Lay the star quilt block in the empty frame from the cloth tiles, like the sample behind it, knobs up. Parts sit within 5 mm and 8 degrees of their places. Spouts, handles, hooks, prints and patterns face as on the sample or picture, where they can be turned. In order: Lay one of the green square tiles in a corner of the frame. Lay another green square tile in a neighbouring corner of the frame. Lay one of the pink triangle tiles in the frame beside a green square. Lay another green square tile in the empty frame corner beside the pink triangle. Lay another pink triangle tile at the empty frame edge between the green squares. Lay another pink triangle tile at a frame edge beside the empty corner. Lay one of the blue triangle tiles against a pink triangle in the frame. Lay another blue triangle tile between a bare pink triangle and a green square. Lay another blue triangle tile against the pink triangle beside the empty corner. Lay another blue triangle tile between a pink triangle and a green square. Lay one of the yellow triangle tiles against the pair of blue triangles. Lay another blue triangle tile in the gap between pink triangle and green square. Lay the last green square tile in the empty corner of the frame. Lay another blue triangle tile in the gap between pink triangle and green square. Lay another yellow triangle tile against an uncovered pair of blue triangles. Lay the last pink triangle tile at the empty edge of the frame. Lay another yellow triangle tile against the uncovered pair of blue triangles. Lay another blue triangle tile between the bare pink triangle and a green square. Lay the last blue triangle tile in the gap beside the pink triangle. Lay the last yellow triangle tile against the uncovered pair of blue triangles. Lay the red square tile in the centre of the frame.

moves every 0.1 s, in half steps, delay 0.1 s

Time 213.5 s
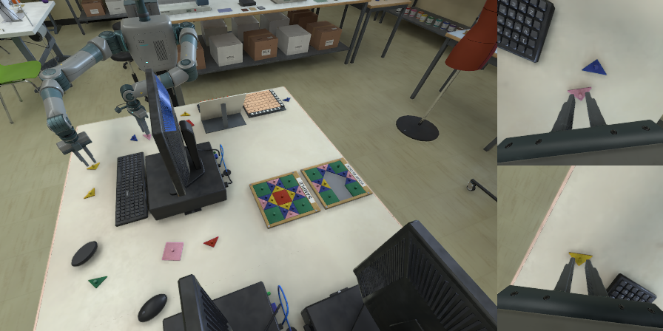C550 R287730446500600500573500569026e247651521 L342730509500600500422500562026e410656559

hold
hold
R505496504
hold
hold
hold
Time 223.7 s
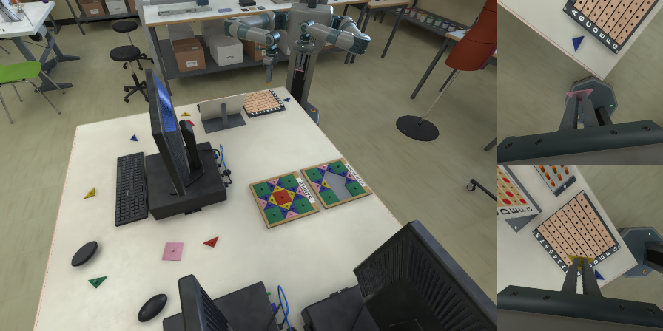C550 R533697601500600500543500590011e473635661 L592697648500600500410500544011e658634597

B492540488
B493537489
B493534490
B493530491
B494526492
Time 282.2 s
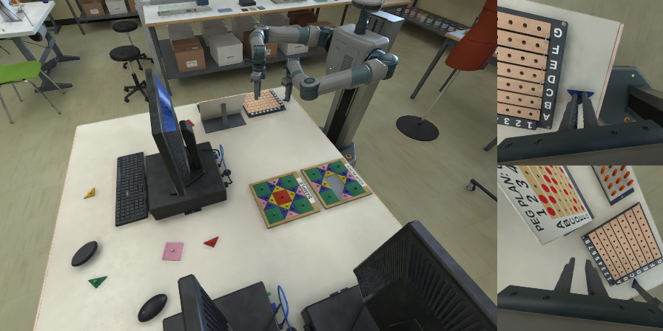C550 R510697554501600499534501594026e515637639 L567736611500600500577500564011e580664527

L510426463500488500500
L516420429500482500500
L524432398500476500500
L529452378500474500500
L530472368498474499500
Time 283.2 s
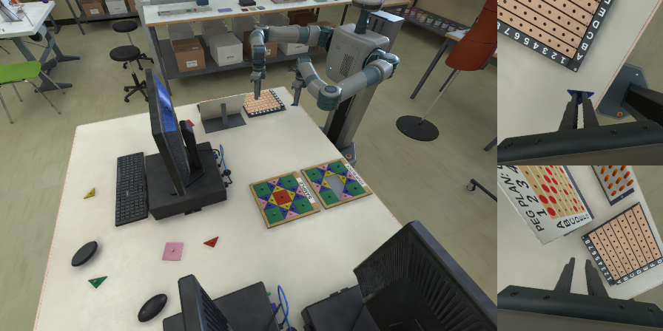C550 R510697554501600499534501594026e515637639 L576720568499600500552500585011e599654486

L530498364500474500500
L530498364500474500500
L532498365498474499500
L532498365498474499500
L532498365498474499500
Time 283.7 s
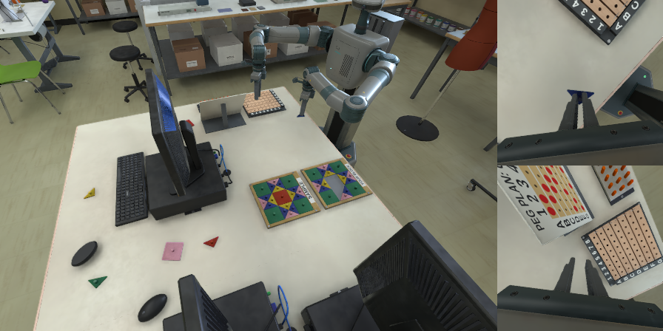C550 R510697554501600499534501594026e515637639 L582720539500600501535500594011e623654464

L530498364498474499500
L530498364498474499500
L530498364498474499500
L530498364500474500500e621492458
L530498364500474500500e619488463
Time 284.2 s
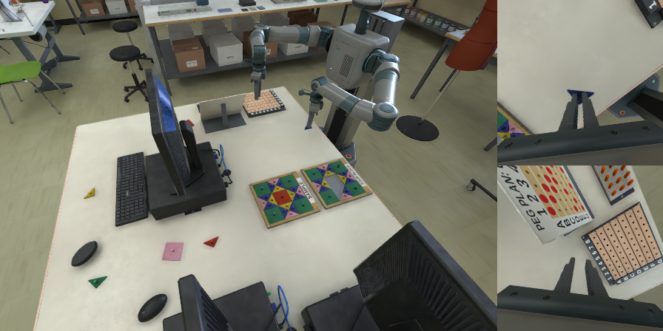C550 R510697554501600499534501594026e515637639 L588720510500600501517499599011e650653451

L529498366500474500500e611488471
L529500366497474501500e602492479
L529498366497474501500e596494485
L530498364497474501500e583494491
L530496364498474499500
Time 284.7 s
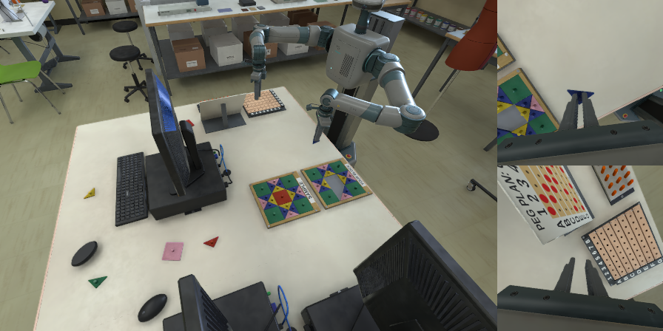C550 R510697554501600499534500594026e515636639 L594720481499600501498499600011e673651446

L529498366498474499500
L529498366498474499500
L529498366498474499500
L529498366497474501500
L529496366497474501500
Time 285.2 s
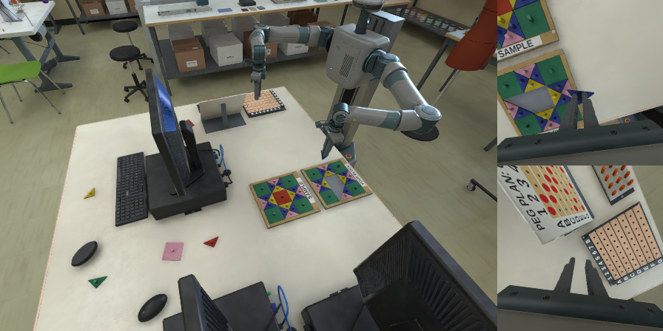C550 R510697554500600499534500594026e515637639 L600720452500600501479499598011e686650446

L529496366497474501500e519496501
L529496366498474499500e513490500
L529500366498474499500
L529504368498474499500
L526514375497474501500
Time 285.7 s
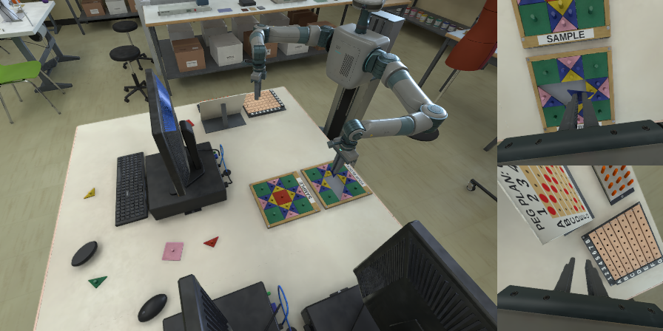C550 R510697554500600499534500594026e515637639 L607720423500600501461499592011e689649446

L523526389497474501500
L518540417496474500500
L512548447496476499500
L505548474498482499500
L501538492498488499500
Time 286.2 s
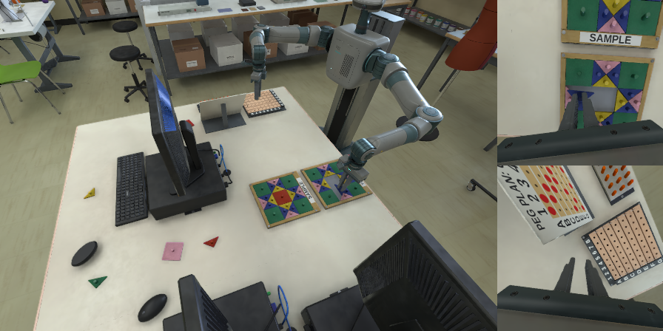C550 R510697554500600499534500594026e515637639 L610729406500600500445500583011e686653446

L500522500
hold
hold
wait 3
L499496504
L498496506
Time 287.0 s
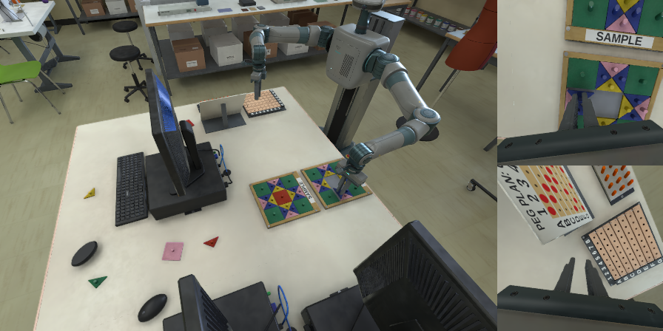C550 R510697554500600499534500594026e515637639 L610732406500600500443500582011e685654446

hold
hold
hold
L499506502
L499516502
L498518499
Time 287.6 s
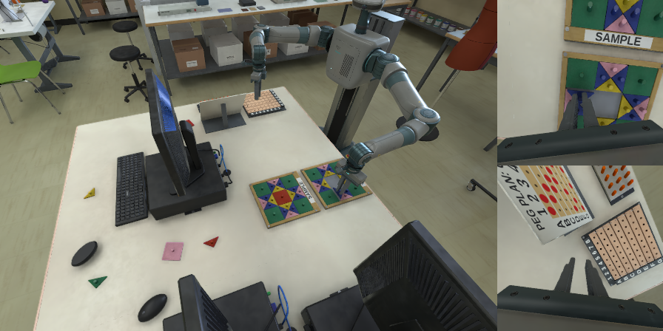C550 R510697554500600499534500594026e515637639 L610732406500600500443500582011e685655446

L500512496
L500504496
hold
hold
hold
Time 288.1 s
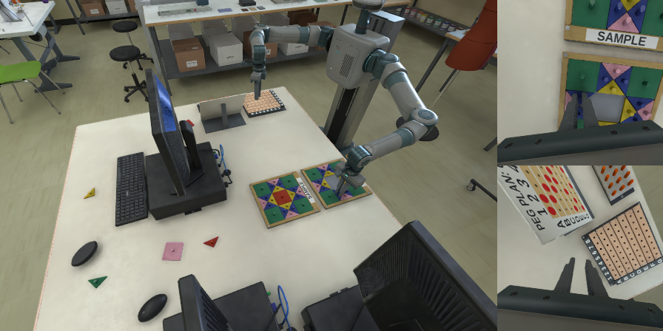C550 R510697554500600499534500594026e515637639 L609735405500600500443500582011e684655446

L501498503500500500510
L501498503500500500506
hold
hold
R500498522500508500500 L499484502
R501498554500520500500 L499460502
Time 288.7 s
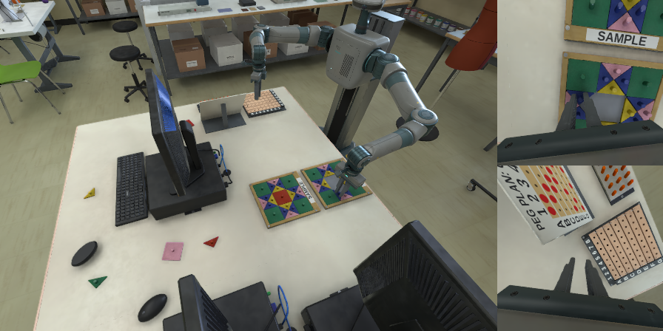C550 R510697554500600499534500594026e515637640 L609735405500600500443500582017e684655446

R501498592500532500500 L495428513e503470499
R503498623500538500500e493500615 L487400534
R501498639498540499500e498498630 L477394562500500500509
R501498646500542500500 L464406589
R502500648501542498500 L455430609502498501500
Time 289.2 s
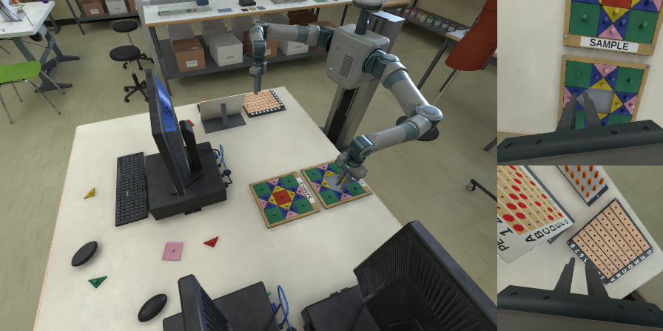C550 R510697575500600499555501583026e514636664 L607719411500600500443500582026e685648446

R503500646501540498500 L447450619
R503500646501540498500 L445464624
R503500646501540498500 L445476629500498500500
R502504648501542498500 L444484631
R503514646501542498500 L442490632
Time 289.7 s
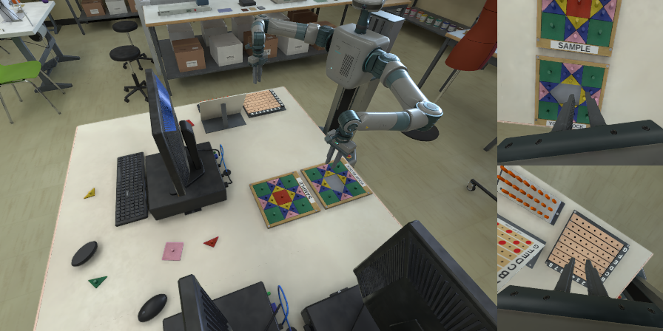C550 R510697605500600499577501563026e521638693 L595710436499600499442500581026e680646446

R502528642501542498500 L442494630503498499500
R502546637503540499500e563520618 L444496631e427498507
R502554625502540501500 L444498631e423494507
R503556606502540501500 L444498631
R503544576500534500500 L444498631502498501500
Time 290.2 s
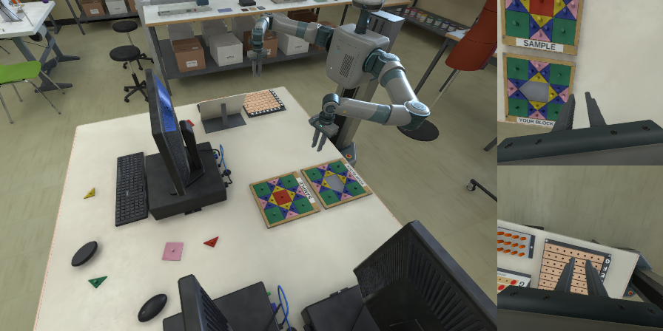C550 R510705634500600499593501537026e534643718 L583709463500600500441500581026e665646447

R502526541 L442498630
L448498621
L453498608
L468498580
L482498547
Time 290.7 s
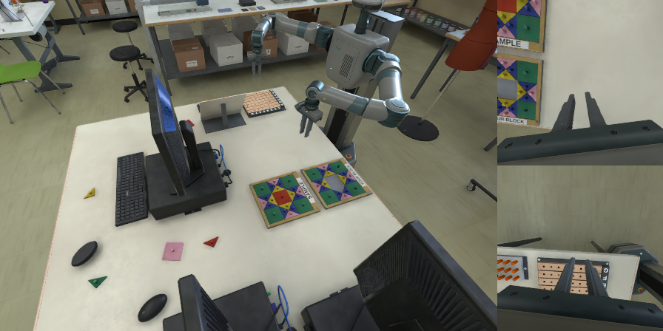C550 R510710641500600499597500526026e537644723 L571709489500600500440500580026e647647452

L495498519500498500500
hold
hold
hold
R502498501
hold
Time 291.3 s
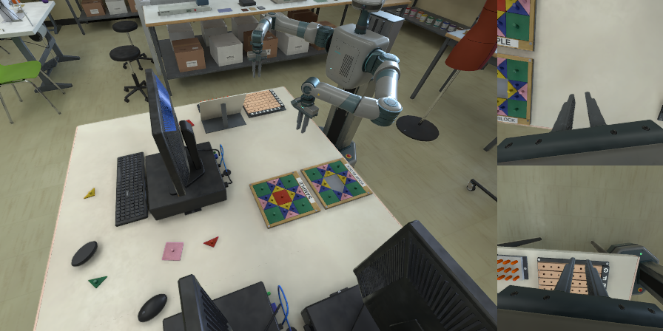C550 R510710641500600499597500526026e537644723 L570709493500600500439500580026e645647453

L503500497
hold
L503500497
hold
L503500499
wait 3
B499497503
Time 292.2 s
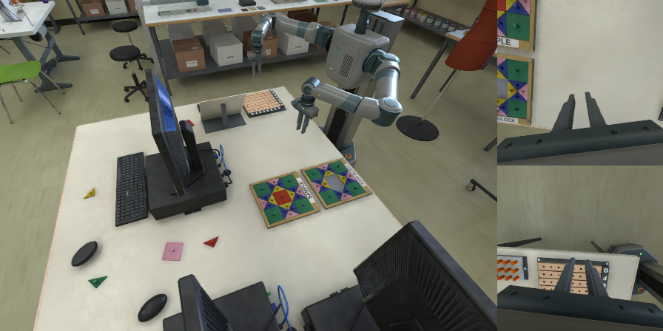C550 R510710641500600499597500526026e537644723 L570709492500600500439500579026e645647452

B496490508
B492482515
B488474521
B484467527
B482460532
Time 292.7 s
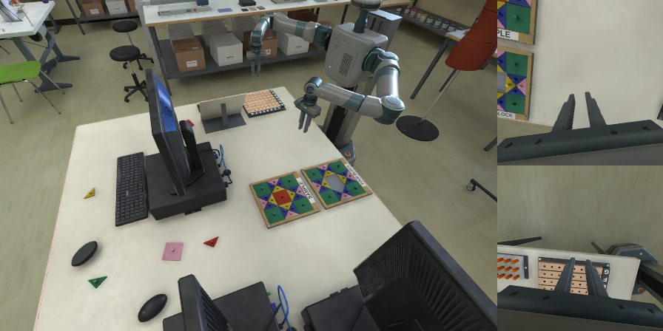C550 R508709642500600499595500531026e529644726 L575709496500600500435500576026e654647463

B480454537
B478448542
B476444546
B474440549
B473437551
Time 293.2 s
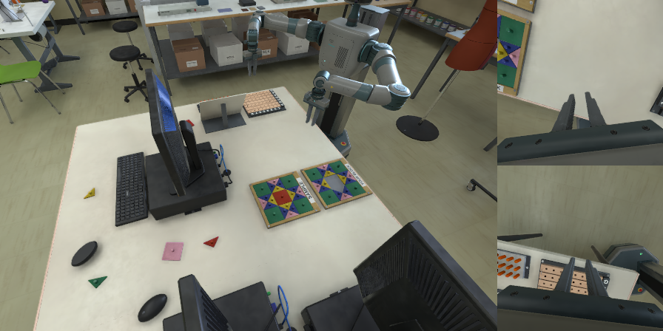C550 R500710647500600499589500545026e508644733 L589709513500600500425500566026e673647493

B473435553
B473434554
B472434554
B472435553
B473437552
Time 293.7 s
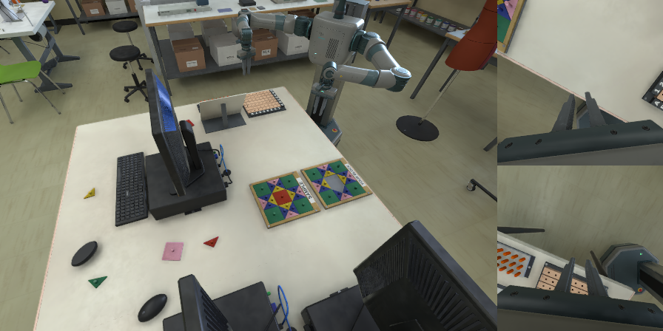C550 R490710651501600499579500562026e480644736 L603709537500600500413500549026e689647534

B475440550
B477444546
B478449542
B480454538
B482460533
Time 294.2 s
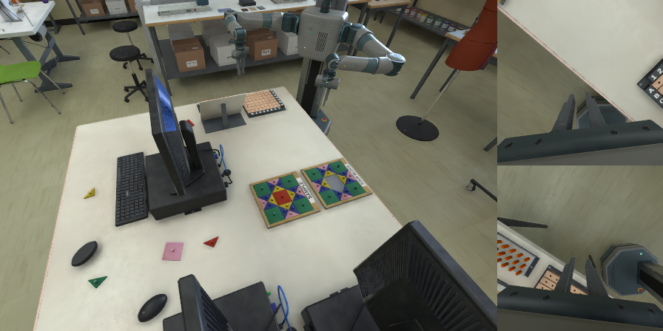C550 R480710652501600499567500575026e456644734 L611709560500600500406500534026e697647570

B485467527
B488474521
B492482515
B495490509
B498496504
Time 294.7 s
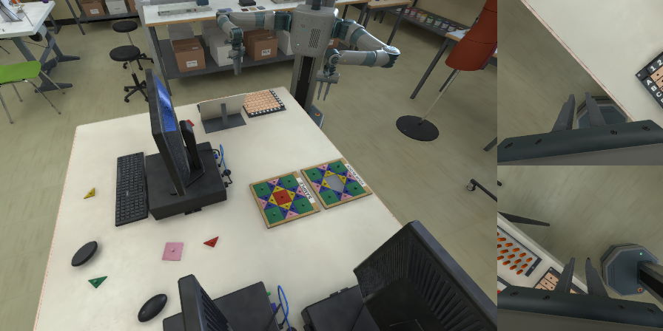C550 R475710652501600499560500580026e446644733 L614709571500600500403500526026e698647586

B500497502
B500495503
B499490505
B499486507
B499482510
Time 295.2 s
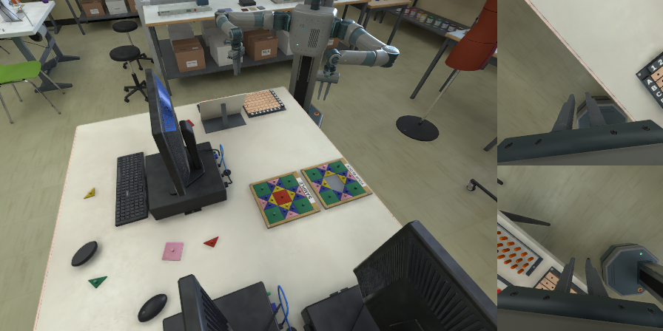C550 R474709651501600499559500581026e443644732 L614709572500600500403500524026e697647589

B498479512
B498476514
B498473516
B498469518
B498466519
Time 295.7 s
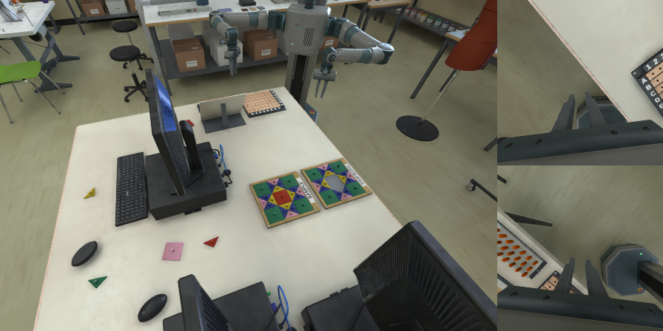C550 R466709650501600499555500584026e430644728 L610709578500600500402500519026e692647599

B498463521
B498459523
B497456525
B497453527
B497451528
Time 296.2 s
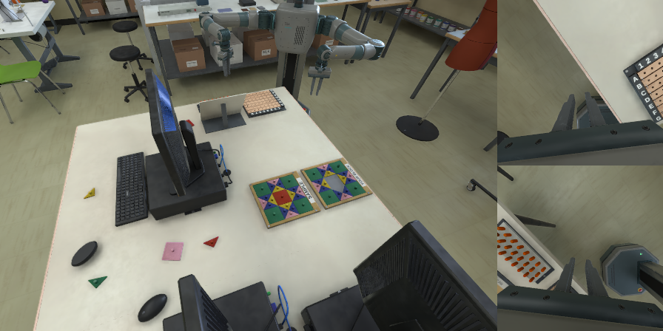C550 R453710646501600499548500588026e410644720 L603709586500600500401500511026e682647615

B498448530
B497445531
B497442533
B497440534
B497438536
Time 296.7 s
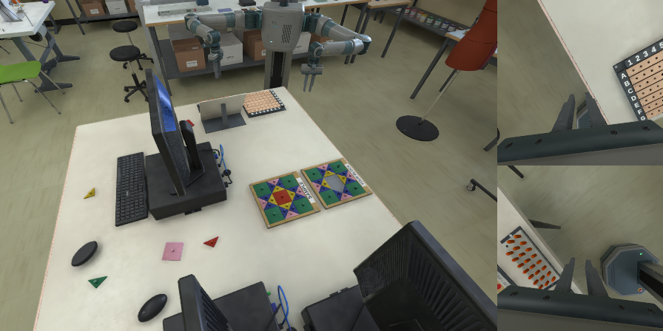C550 R437710638501600499537500593026e385644707 L592709597500600500400500499026e667647635

B497436537
B497434538
B497432539
B497430540
B497429540
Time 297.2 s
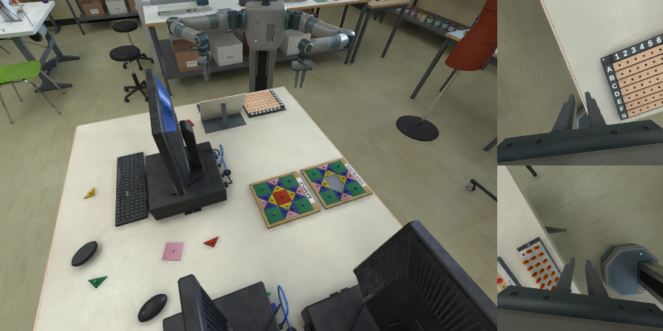C550 R418710627501600499523500597026e357644688 L578709608500600500401500485026e646647657

B497428541
B497426542
B497425543
B497424544
B497424544
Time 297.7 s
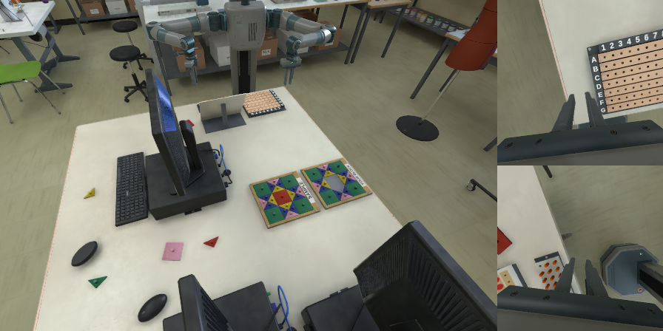C550 R399710612501600500508500600026e329644662 L560709618500600500405500470026e620647677

B497423544
B497423544
B497422544
B497422544
B497422545
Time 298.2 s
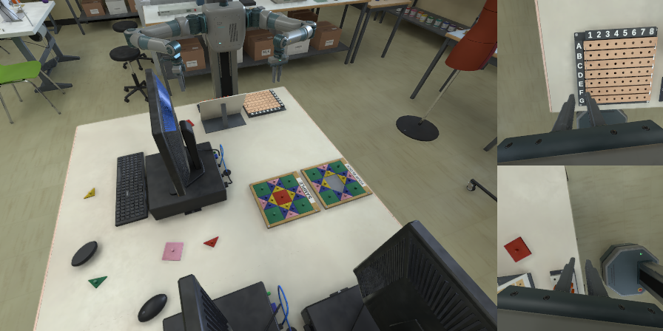C550 R382710592501600500491500600026e305644630 L540709625500600500411500455026e589647693

B497423545
B497424544
B497424543
B497425543
B497426542
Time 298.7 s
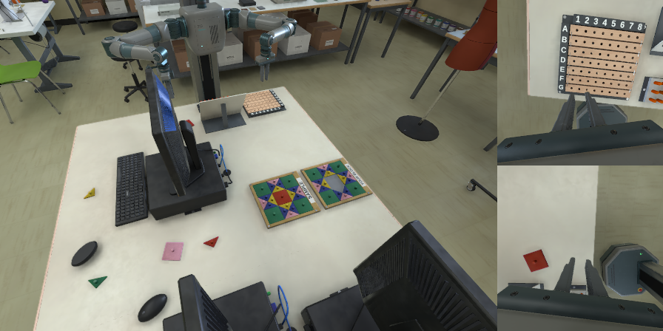C550 R369710571501600500475500597026e287644595 L519709628500600500420500440026e557647704

B497427542
B497428541
B497430540
B497431539
B497433538
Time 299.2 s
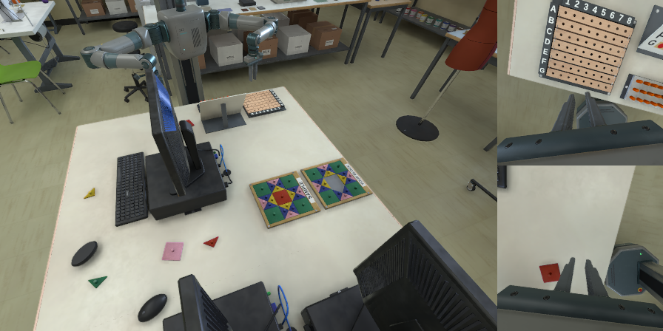C550 R360710549501600500461500592026e275644560 L499709629500600500430500429026e525647709

B497435537
B497437536
B497439535
B497442534
B497445532
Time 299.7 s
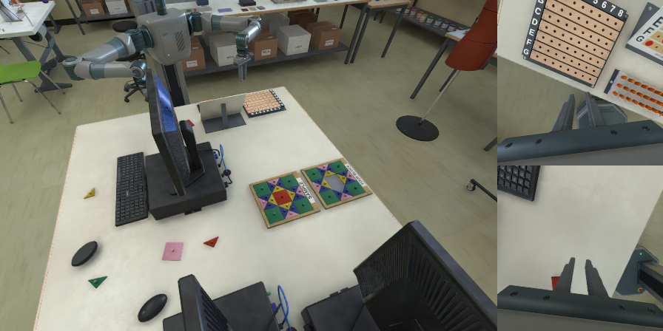C550 R355710528501600500448500586026e269644529 L482709626500600500440500420026e497647710

B497447530
B498450529
B498452527
B497455525
B497458524
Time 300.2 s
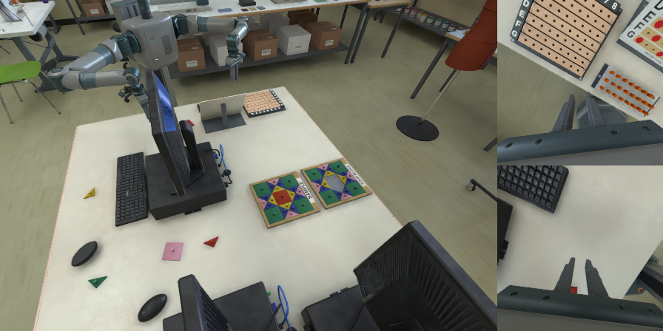C550 R353710511501600501439500580026e267644503 L469709623500600500449500414026e475647707

B498462523
B498465520
B498468518
B498471516
B499475515
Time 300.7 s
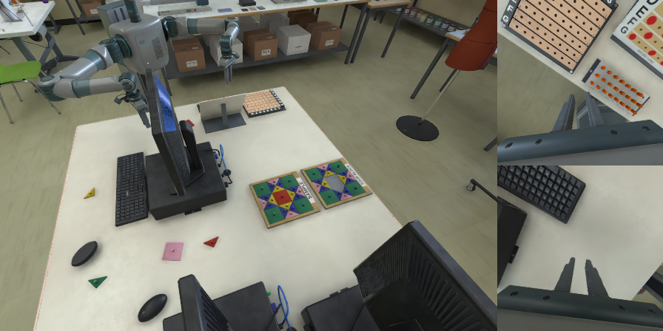C550 R353710499501600501433500575026e268644486 L459709620500600500456500410026e460647704

B499479513
B499482511
B499485508
B499489506
B499493504
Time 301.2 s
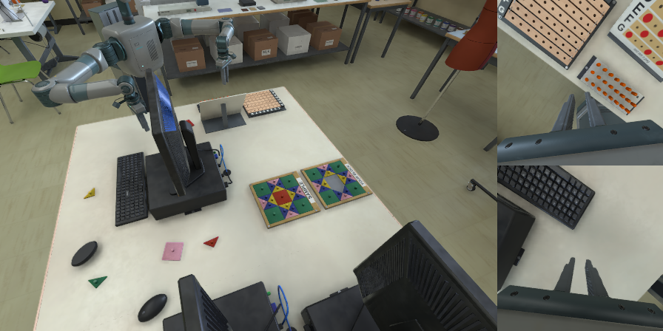C550 R353710493501600501430500572026e268644477 L455709617500600500460500408026e453647703

hold
hold
R499498497500502500500 L496498499
R495498468500512500500 L479498475
R491498433500524500500 L457498445
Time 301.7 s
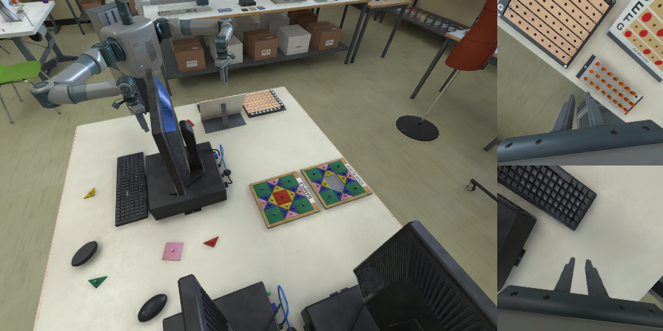C550 R353710492501600501431500572026e268644476 L454709617500600500460500408026e452647701

R486498396500534500500 L439498419500498500500
R478498376500538500500 L429498405
R471498367498538499500 L425498399
R465496367497538501500 L423498398e497496383
R458496369497538501500 L422498400500498500500
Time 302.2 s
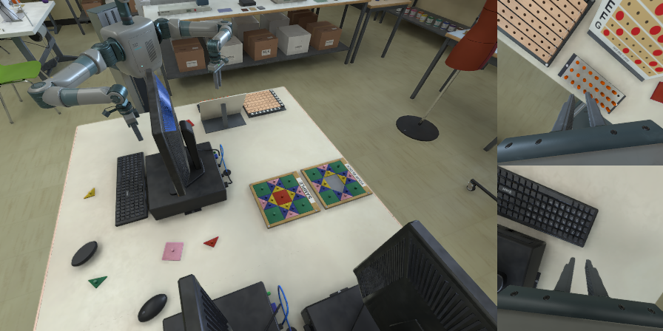C550 R349710469501600501450500587026e263645477 L441709599500600500461500408026e453647681

R451496370497538501500e490496505 L422498400
R444498372497538501500 L422498400
R438498374497538501500 L423500398498498499500
R430500380497538501500 L422506400
R424502384497538501500 L424512401497498501500
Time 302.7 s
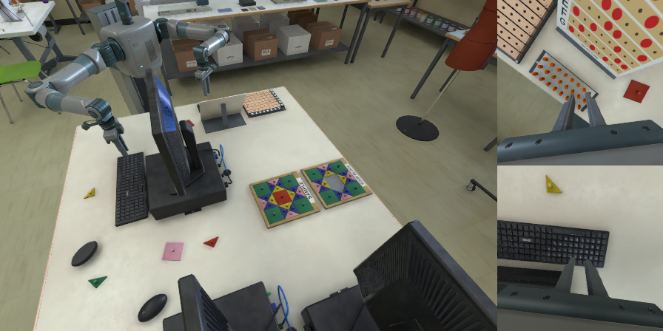C550 R339710442500600501476499597026e261645478 L425709577500600501462501407026e449647656

R418512390496538500500 L426522402
R414524395496538500500 L427530404
R411538402497538501500 L428542407498498499500e450520396
R408550410497538501500e503510497 L430550407
R410558417498538499500e510510497 L433556411
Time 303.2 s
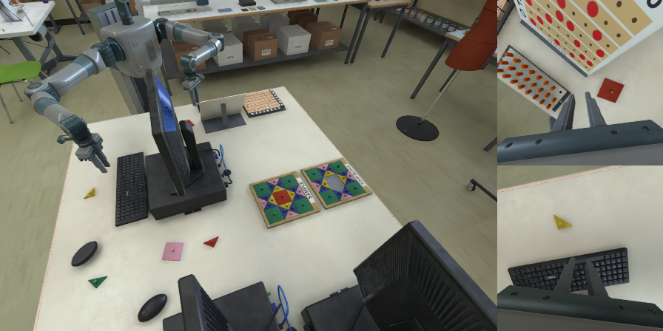C550 R321715419500600501503499600026e260647478 L409716556500600501463501407026e439651633

R409564425497538501500 L434560413
R417562437497538501500 L441560424498498499500
R429556450497536501500 L449556436
R454536470497526501500 L468538460
L484518481
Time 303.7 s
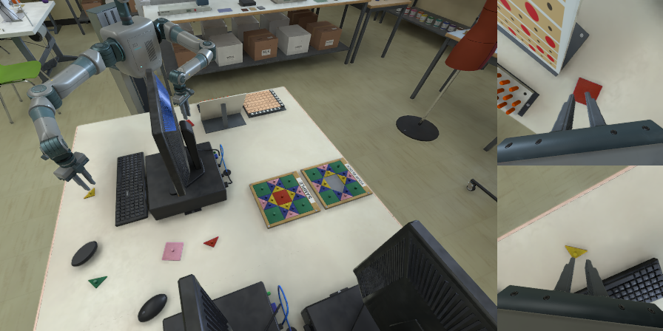C550 R304728404500600501530499595026e262650478 L397728539500600501464501407026e428658618

hold
R499496502
hold
hold
R501514503 L497516503499500502500
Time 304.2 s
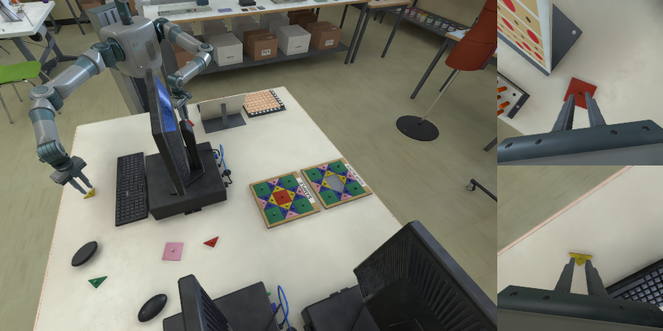C550 R302730403500600500534500594026e262650478 L396730538500600500464500407026e427658617

R501530503 L497530503
R501536503 L499538504
R499530502 L499530504
R499516504501500498500 L499518504
R499506504 L499508504
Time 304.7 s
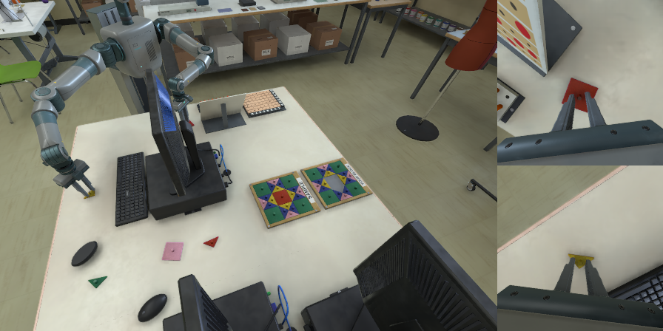C550 R303736403500600500534500594026e263652477 L396736538499600500464500407026e427662618

hold
hold
hold
R499498504500500500481 L499498502500500500481
hold
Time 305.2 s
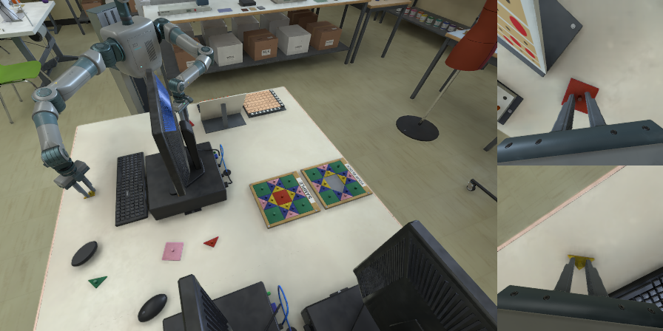C550 R303736403500600500534500594011e264652477 L396736538500600500464500407015e427663618

hold
hold
R499496504500500500496
L499498502500500500496
hold
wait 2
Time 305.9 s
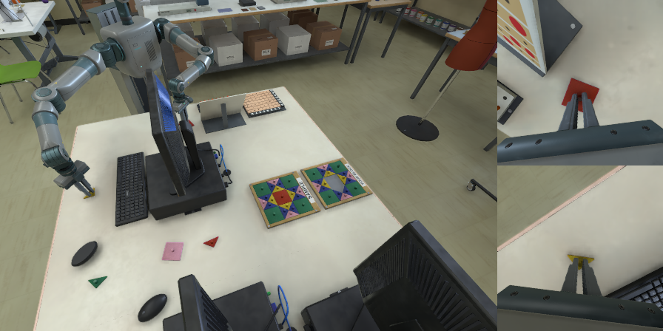C550 R302736403500600500534499594011e263652477 L396736538499600500464500407011e427663617

R501496503
hold
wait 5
R500470504 L499472504
R502444507500498500500 L497446507500502500500
R512408513498496499500 L493416523500506500500
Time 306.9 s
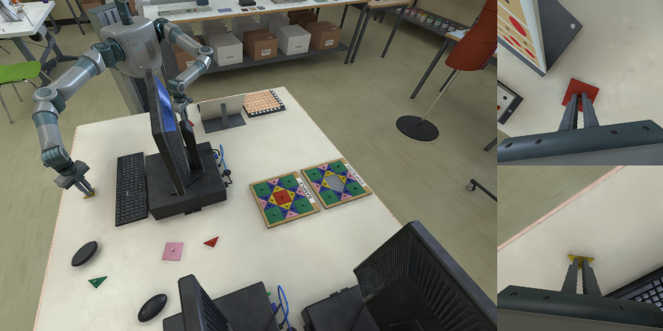C550 R303734403500600500534499594011e263651478 L396735538499600500464500407011e427661618

R523390524500494500500 L488406543500510500500
R543386540500492500500 L482408566500512500500e532450534
R557392553500492500500 L477422583500512500500e536454541
R571408567499492502500 L471438598502514501500e537464548
R580422577500492500500 L470452608502514501500e540474558
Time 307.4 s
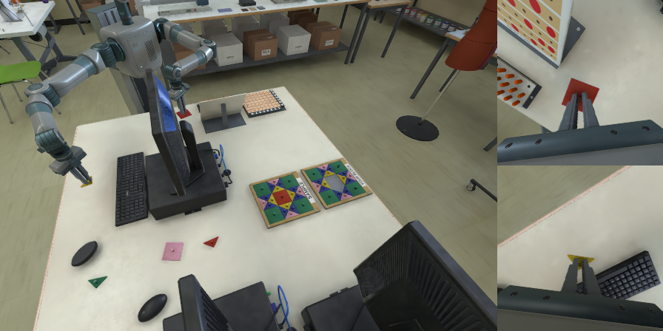C550 R310713409501600500529500596011e259645478 L393717549500600499458499409011e434651625

R585436586502492501500 L467464616502514501500
R585448592502494501500 L466472618502514501500
R585458598502494501500 L466480620502512501500
R583464604501492498500 L466486620502512501500
R579472609501492498500 L466490620502514501500
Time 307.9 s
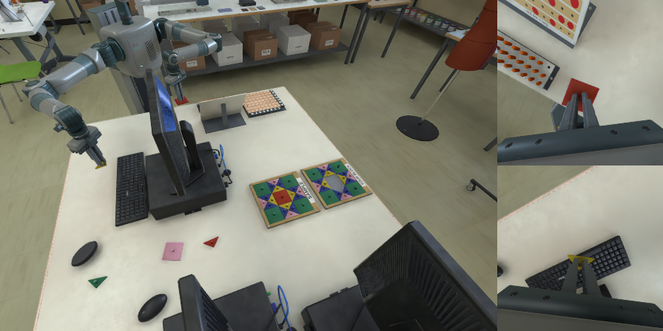C550 R328701427500600499524501597011e260643478 L386710572500600499449499414011e442648638

R575476612503492499500e520492497 L464494619502514501500
R571482617502492501500e526490495 L467496611502514501500
R566486619502492501500 L471498600502512501500
R563490622502492501500 L481500568
R556492624503492499500 L488500536
